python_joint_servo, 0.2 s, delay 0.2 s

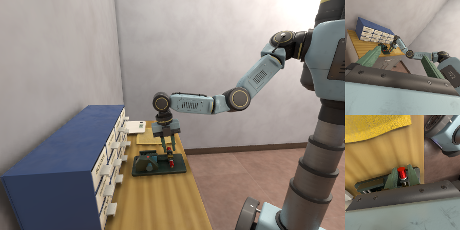R joints 43 15 48 56 -20 -104 87, 435 -528 850, -8 13 -99, -71 69 15, 27. L joints 54 36 -30 87 -51 72 -34, 494 111 1247, -4 -100 -7, -92 1 39, 110. Torso joints 370. Camera 929 -132 1226, -75 -58 -33, -61 79 1
right.servo_j([0.744, 0.256, 0.837, 0.977, -0.355, -1.814, 1.521])
right.gripper.move(0.027)
left.servo_j([0.937, 0.623, -0.529, 1.525, -0.898, 1.254, -0.585])
left.gripper.move(0.110)
torso.move(0.370)

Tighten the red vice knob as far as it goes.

right.servo_j([0.861, 0.365, 0.831, 0.673, -0.372, -1.817, 1.567])
right.gripper.move(0.023)
left.servo_j([0.937, 0.624, -0.528, 1.525, -0.897, 1.255, -0.586])
